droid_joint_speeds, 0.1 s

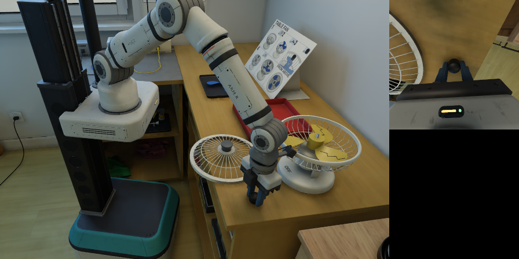R joints 33 50 85 0 45 -70, 575 -338 16, -1 0 -100, 60 -80 -1, 29. Torso joints 476. Base. Camera 464 -886 630, -10 81 -58, 99 13 2

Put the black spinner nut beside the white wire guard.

[0.00, 0.01, 0.00, 0.00, -0.01, 0.00, 0.78, -0.001, 0.000, 0.000, 0.00]
